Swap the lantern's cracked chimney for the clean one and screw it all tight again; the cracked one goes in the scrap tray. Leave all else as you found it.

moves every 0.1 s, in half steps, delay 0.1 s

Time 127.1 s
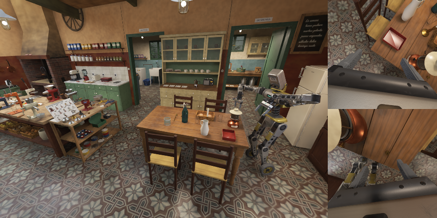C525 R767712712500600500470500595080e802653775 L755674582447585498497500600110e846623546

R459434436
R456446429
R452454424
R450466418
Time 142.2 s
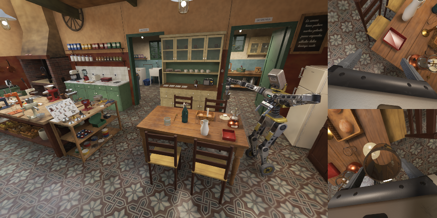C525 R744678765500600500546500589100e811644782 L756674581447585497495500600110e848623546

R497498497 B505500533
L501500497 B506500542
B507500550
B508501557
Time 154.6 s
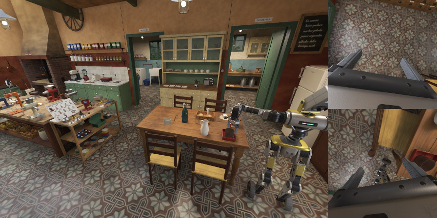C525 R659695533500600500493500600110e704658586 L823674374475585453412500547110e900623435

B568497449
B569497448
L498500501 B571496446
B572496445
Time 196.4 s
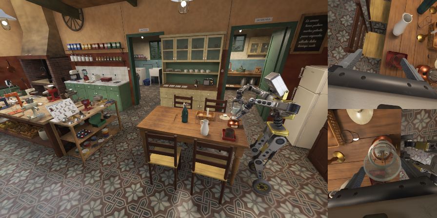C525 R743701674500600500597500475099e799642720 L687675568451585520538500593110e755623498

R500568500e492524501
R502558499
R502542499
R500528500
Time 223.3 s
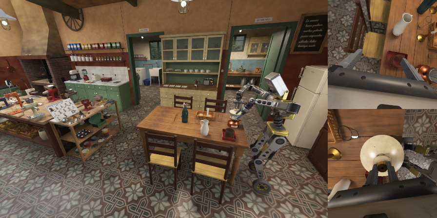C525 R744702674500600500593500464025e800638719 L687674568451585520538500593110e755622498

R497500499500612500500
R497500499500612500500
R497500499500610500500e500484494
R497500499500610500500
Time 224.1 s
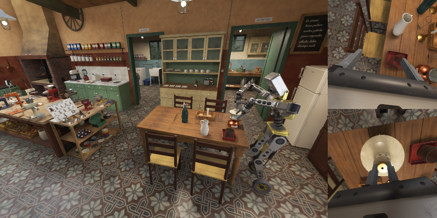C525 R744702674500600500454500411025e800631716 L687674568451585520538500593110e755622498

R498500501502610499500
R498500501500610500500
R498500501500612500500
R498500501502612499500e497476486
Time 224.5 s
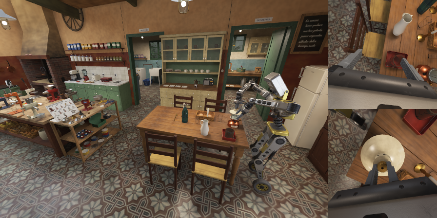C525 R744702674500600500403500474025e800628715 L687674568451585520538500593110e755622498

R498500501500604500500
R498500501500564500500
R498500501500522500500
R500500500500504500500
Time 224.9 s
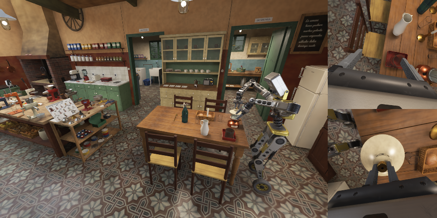C525 R743702674500600500406500533025e800625713 L687674568451585520538500593110e755622498

hold
hold
R500500500500500500513
hold
hold
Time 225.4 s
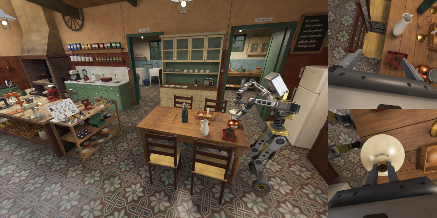C525 R743702674500600500406500534038e800625713 L687675568451585520538500593110e755622498

hold
R500500500500492500500
R500500500500452500500
R500500500500412500500
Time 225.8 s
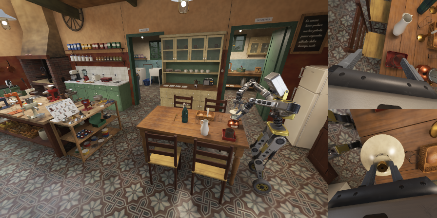C525 R743702674500600500404500527038e800626714 L687674568451585520538500593110e755622498

R500502500500394500500
R500500500500390500500e498514505
R500500500500388500500
R500500500500388500500
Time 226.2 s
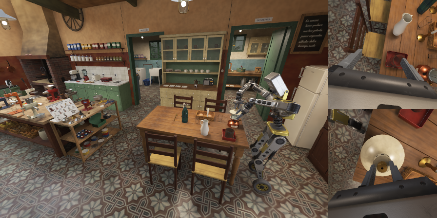C525 R743702674500600500413500450038e800630715 L687675568451585520538500593110e755622498

R500502500500390500500
R498500501500390500500e500512504
R500500500500388500500
R500498500500388500500
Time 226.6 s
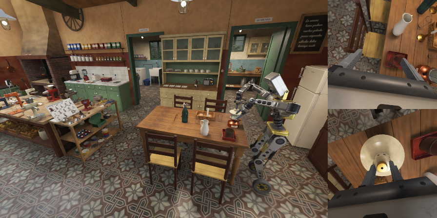C525 R743703674500600500479500402038e800633717 L687675568451585520538500593110e755623498

R500500500500390500500
R500500500500390500500e500510504
R500502500500388500500
R500500500500388500500
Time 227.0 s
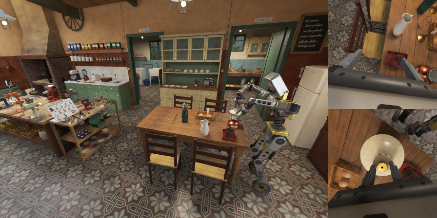C525 R743702674500600500558500419038e799636718 L687674568451585520538500593110e755622498

R500500500500390500500e499510503
R500500500499390498500
R500500500499388498500
R500500500500388500500e501510504
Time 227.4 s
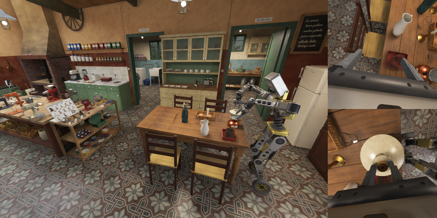C525 R743702674500600500599500489038e799639719 L687674568451585520538500593110e755622498

R500500500500390500500
R500500500500390500500
R500500500498390501500e501508502
R500500500500388500500
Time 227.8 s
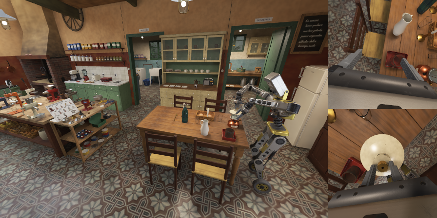C525 R743702674500600500575500567038e799641719 L687675568451585520538500593110e755623498

R500500500500388500500
R500500500499390498500
R500500500500390500500e498504501
R500500500500396500500
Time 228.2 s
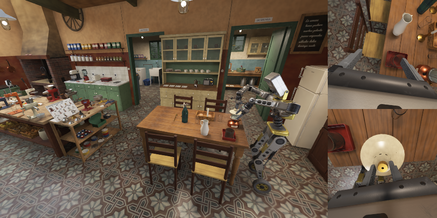C525 R743702674500600500501500600038e799643720 L687674568451585520538500593110e755622498

R500502500500434500500
R500502500
hold
R500498500500500500481
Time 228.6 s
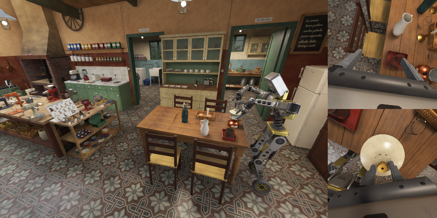C525 R743703674500600500462500592038e799644720 L687675568451585520538500593110e755622498

hold
R500500500
hold
R500500500500508500500
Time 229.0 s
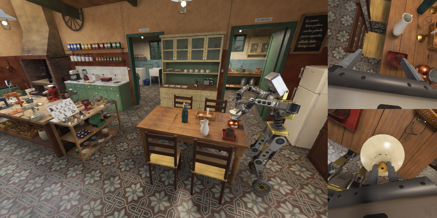C525 R743702674500600500462500592026e799644720 L687675568451585520538500593110e755622498

R500500500500548500500
R500500500500588500490
R500500500500606500500e501488497
R500500500500610500500
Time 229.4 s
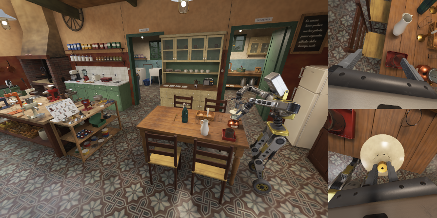C525 R743702674500600500505500600025e799643720 L687675568451585520538500593110e755622498

R500500500500612500500
R499500498500612500500e498486494
R499500498500612500500
R499500498500610500500
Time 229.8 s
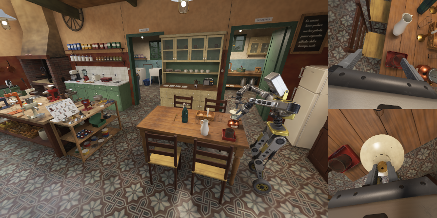C525 R743703674500600500578500563025e799640719 L687674568451585520538500593110e755622498

R499500498500610500500
R499500498500612500500e498486494
R499500498500612500500
R499500496500610500500
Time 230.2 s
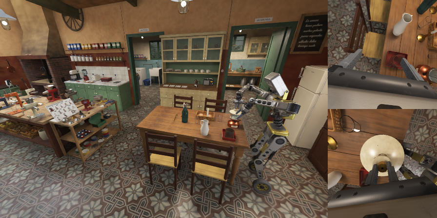C525 R744703674500600500599500484025e800638719 L687674568451585520538500593110e755622498

R499500496500610500500
R497500499500612500500e497484493
R497500499500612500500
R497500499500612500500
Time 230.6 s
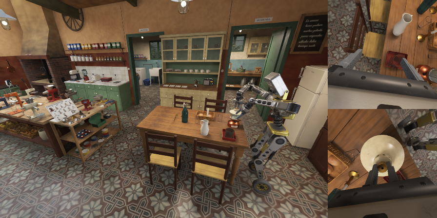C525 R744703674499600500554500416025e800635718 L687674568451585520538500593110e755622498

R497500499500610500500e497486493
R497500499500610500500
R497500499500612500500
R497500499500612500500e499482492
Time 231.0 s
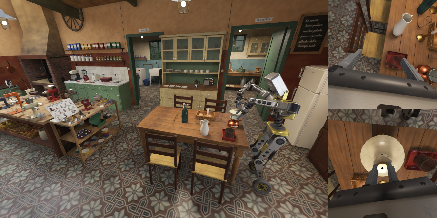C525 R744703674500600500474500403025e800633717 L687675568451585520538500593110e755622498

R497500499500612500500
R496500501500612500500
R498500501500610500500e498482490
R498500501500610500500
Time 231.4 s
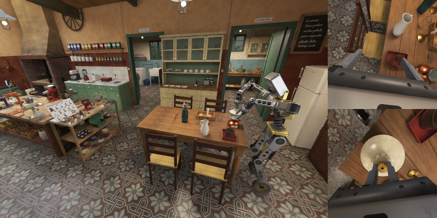C525 R744703674500600500411500455025e800629715 L687674568451585520538500593110e755622498

R498500501500612500500
R498500501500604500500
R498500501500564500500
R498500501500524500500
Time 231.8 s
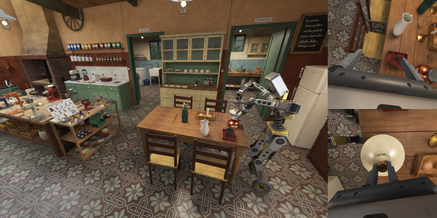C525 R743703674500600500404500530025e800626713 L687674568451585520538500593110e755622498

R498500501500504500500
hold
R498500501500498500513
hold
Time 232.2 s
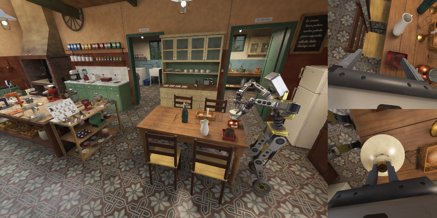C525 R743703674500600500406500534025e800626713 L687674568451585520538500593110e755622498

hold
R502502499500500500500
R502500499500492500500
R500500500500454500500e501502502
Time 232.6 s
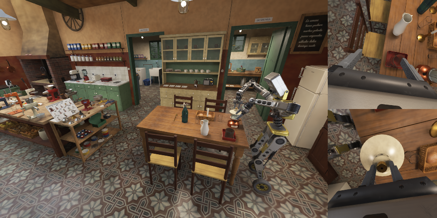C525 R743703674500600500406500533038e800626714 L687674568451585520538500593110e755622498

R500500500500412500500
R500500500500392500500
R500500500500390500500
R500500500500390500500e500514506
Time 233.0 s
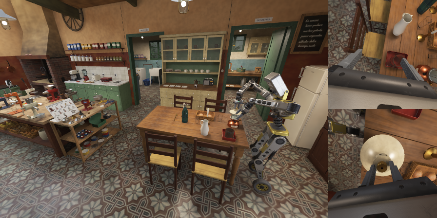C525 R743703674500600500405500469038e800630715 L687674568451585520538500593110e755622498

R500500500500388500500
R500500500500388500500
R501500502500390500500
R500500500500390500500e500512504
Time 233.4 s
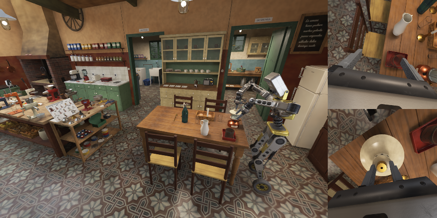C525 R743703674500600500459500409038e800633717 L687675568451585520538500593110e755623498

R500500500500388500500
R500500500500388500500
R500500500500390500500e500512504
R500500500500390500500
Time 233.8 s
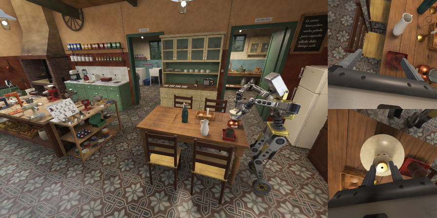C525 R743703674500600500540500409038e800636718 L687674568451585520538500593110e755623498

R500500500500388500500
R500502500500388500500e499510503
R500500500499390498500
R500500500500390500500
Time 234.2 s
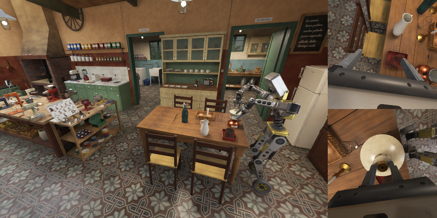C525 R743703674500600500595500469038e799638719 L687674568451585520538500593110e755623498

R500500500500390500500
R500500500500388500500e498506501
R500500500500388500500
R500500500500390500500
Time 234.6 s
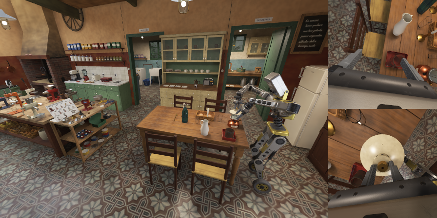C525 R743703674500600500587500550038e799641719 L687674568451585520538500593110e755622498

R500500500500390500500
R500500500500388500500e498506501
R500500500500388500500
R500500500500390500500
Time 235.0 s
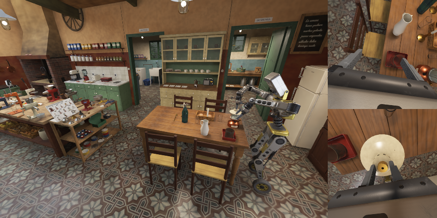C525 R743703674500600500521500598038e799643720 L687674568451585520538500593110e755622498

R500502500500398500500
R500500500500436500500
R500500500500476500500
Re502492499
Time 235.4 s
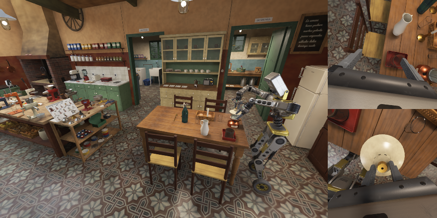C525 R743703674500600500462500593038e799645720 L687675568451585520538500593110e755622498

R500500500500500500481
hold
hold
hold
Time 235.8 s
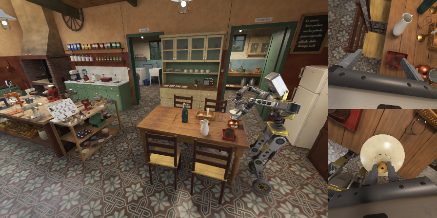C525 R743703674500600500462500592026e799644720 L687675568451585520538500593110e755622498

R500500500502508499500
R500500500502548499500
R500500500500588500490
R500500500500606500500
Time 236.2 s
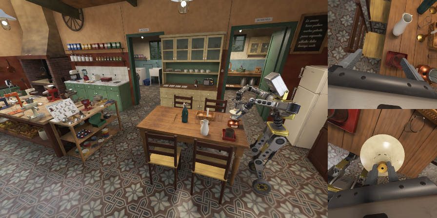C525 R743703674500600500485500599026e799643720 L687674568451585520538500593110e755622498

R500500500500610500500e501488497
R499500498500612500500
R499500498500612500500
R499500498500612500500e501488497
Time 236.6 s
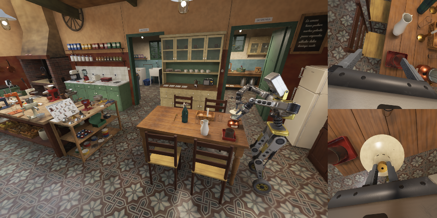C525 R743703674500600500563500578025e799642720 L687674568451585520538500593110e755623498

R499500498500610500500
R499500498500610500500
R499500498500612500500
R499500498500612500500e500484496
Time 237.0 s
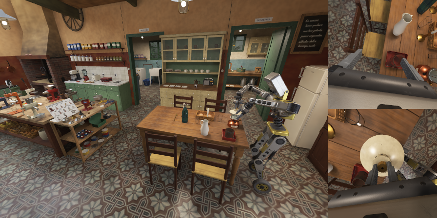C525 R744703674500600500600500505025e800640719 L687674568451585520538500593110e755623498

R499500496500610500500
R499500496500610500500
R497500499500612500500
R497500499500612500500e500484494
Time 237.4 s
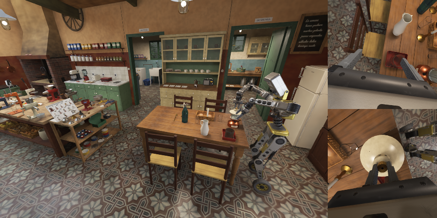C525 R744703674500600500571500429025e800637718 L687674568451585520538500593110e755622498

R497500499500610500500
R497500499500610500500
R497500499500612500500
R497500499500612500500e497484493
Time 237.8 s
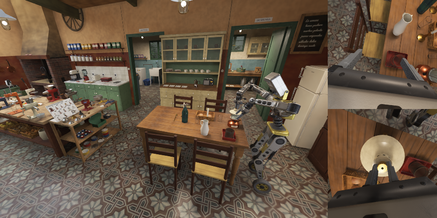C525 R744703674500600500495500400025e800634717 L687674568451585520538500593110e755623498

R497500499500612500500
R497500499502610499500
R497500499502610499500e498480490
R498500501500612500500
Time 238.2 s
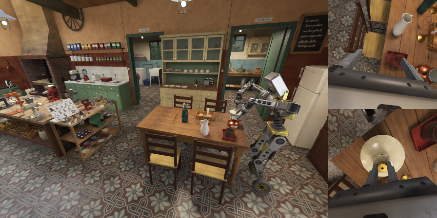C525 R744703674500600500422500437025e800630716 L687674568451585520538500593110e755622498

R498500501500612500500
R498500501500612500500e498480488
R498500501500604500500
R498500501500564500500
